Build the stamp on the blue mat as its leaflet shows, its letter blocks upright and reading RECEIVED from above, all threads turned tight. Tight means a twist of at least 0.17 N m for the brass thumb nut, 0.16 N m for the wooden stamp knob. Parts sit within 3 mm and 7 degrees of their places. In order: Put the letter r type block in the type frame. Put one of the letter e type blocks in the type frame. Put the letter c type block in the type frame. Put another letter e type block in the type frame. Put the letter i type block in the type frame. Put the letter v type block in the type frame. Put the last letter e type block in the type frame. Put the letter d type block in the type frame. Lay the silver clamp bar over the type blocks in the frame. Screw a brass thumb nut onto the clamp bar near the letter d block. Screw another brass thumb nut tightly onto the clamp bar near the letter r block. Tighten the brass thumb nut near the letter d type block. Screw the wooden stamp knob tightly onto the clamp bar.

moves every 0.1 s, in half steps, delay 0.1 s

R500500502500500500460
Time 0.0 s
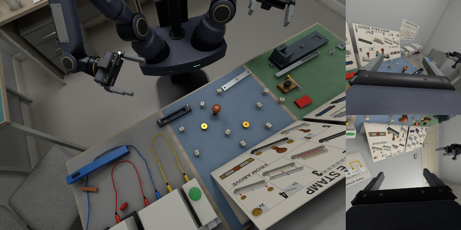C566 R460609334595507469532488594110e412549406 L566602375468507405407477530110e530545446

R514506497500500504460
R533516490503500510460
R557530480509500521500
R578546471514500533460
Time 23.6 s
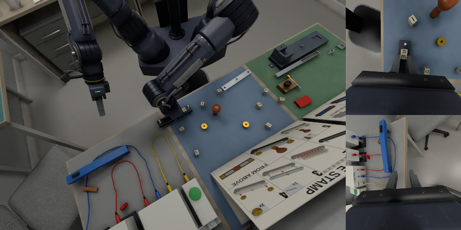C566 R411645321486581443449543575032e410549415 L489670328526596513545500411022e534583360

hold
hold
L502484502
L502460502
L521446489492500497500
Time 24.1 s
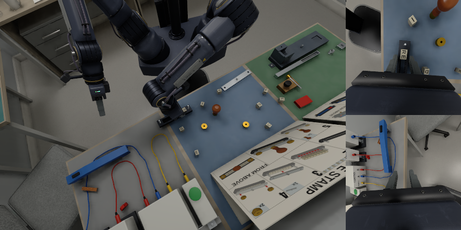C566 R411645321486581443449543575032e410549415 L489669328526596513545500411032e534582360

L556448466479498487500
L589460446471496482500e530468522
L604478437469496480500e535476518
L612490438475496484500e541484513
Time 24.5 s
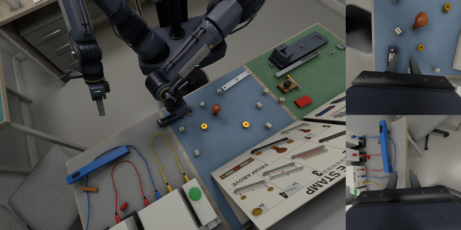C566 R411645321486581443449543575032e410549415 L500658321534594501546485412032e539575365

L615490444485496491500e549492509
L615494456500492498500
L620496468512488505500
L621502480516486507500
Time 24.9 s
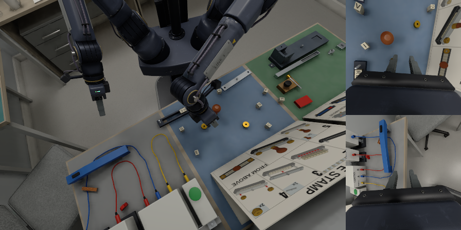C566 R411645321486581443449543575032e410549416 L524657308541591493548472417032e549573367

L622506492512486501500
L626508502506488496500
L625508510500490496500e560498522
L619504514502488506500e566502524
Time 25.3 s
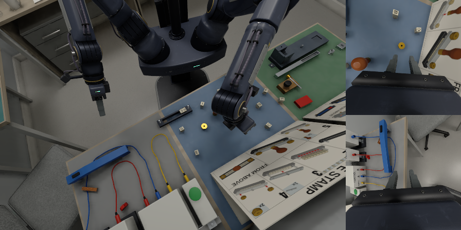C566 R411645321486581443449543575032e410549416 L551658305539592505556481420032e561575368

L611498517511486519500e567512520
L589500514516486525500e557524510
L559512512513486521500
L531516508509490513500
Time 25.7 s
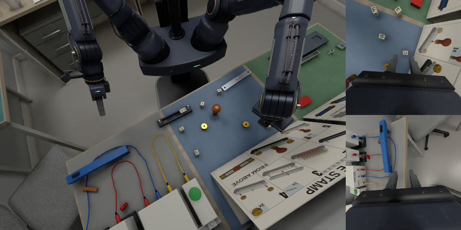C566 R411645321486581443449543575032e410549415 L574659308528595515565493425032e575578372

L512506505
hold
hold
hold
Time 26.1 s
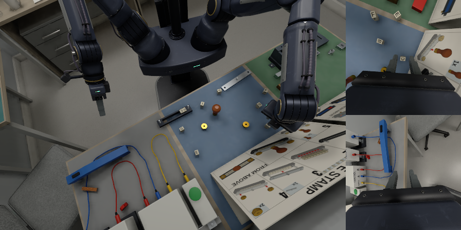C566 R411645321486581443449543575032e410549416 L578661309521596520569500428032e578581371

hold
L498518500500502500500
L498536500
L498542500502502500500
L498536500500504500500
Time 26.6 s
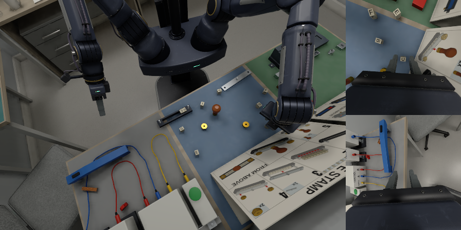C566 R411645321486581443449543575032e410549416 L578666309522596520568500427032e578583369

L498522500
L500508502500500500500
L500500502
hold
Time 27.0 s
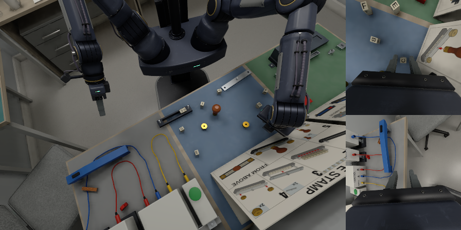C566 R411645321486581443449543575032e410549416 L578670309522595520567500426032e578584368

hold
L500498502500500500478
hold
hold
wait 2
